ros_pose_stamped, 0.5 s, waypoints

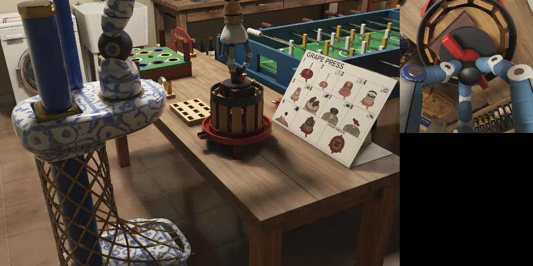R 402 -200 269, 2 -3 -100, 28 -96 4, 21, tips 0 -15 144, 18 11 145, -18 8 145. Base. Camera -336 -1342 707, 41 79 -45, 88 -48 -4
pose: {position: {x: 0.4016, y: -0.1996, z: 0.2687}, orientation: {x: 0.990, y: 0.142, z: 0.009, w: 0.017}}
gripper: {position: 0.0210}
thumb: {thumb_x: 0.0000, thumb_y: -0.0148, thumb_z: 0.1439}
index: {index_x: 0.0182, index_y: 0.0113, index_z: 0.1454}
middle: {middle_x: -0.0177, middle_y: 0.0080, middle_z: 0.1448}
base: {forward: 0.0000, left: 0.0000, turn_left: 0.000}

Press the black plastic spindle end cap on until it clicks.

pose: {position: {x: 0.4017, y: -0.1997, z: 0.2720}, orientation: {x: 0.990, y: 0.141, z: 0.006, w: 0.016}}
gripper: {position: 0.0005}
thumb: {thumb_x: 0.0000, thumb_y: -0.0140, thumb_z: 0.1441}
index: {index_x: 0.0170, index_y: 0.0112, index_z: 0.1455}
middle: {middle_x: -0.0169, middle_y: 0.0078, middle_z: 0.1451}
base: {forward: 0.0000, left: -0.0001, turn_left: 0.000}
